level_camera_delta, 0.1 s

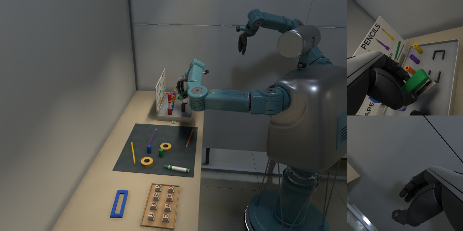R 389 415 1449, 0 100 0, -4 0 100, 29, tips 15 25 125, 21 69 125, 4 69 125. L 60 652 1395, 0 100 0, 68 0 -73, 18, tips 15 -29 124, 22 -62 126, 4 -63 125. Base. Camera 776, 0 50 87, 100 1 0

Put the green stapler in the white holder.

R500500500500500500499t500500500i500500500m500500500 L503511543500468501485t503481494i499515495m500506498 B500500500
